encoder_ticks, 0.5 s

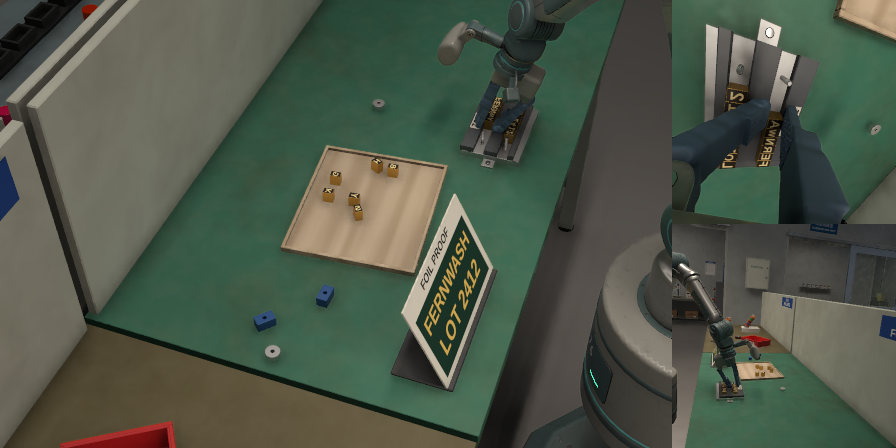R joints 59 20 118 22 30 34, 332 -415 36, 27 -9 -96, 90 -34 28, 18. Torso joints 39. Base. Camera 547 1064 1225, 3 -71 -70, -100 -2 -3
2721,2281,3396,2295,2389,2430,18,39,0,0,2048

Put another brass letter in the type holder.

2721,2271,3392,2285,2401,2440,33,39,0,0,2048
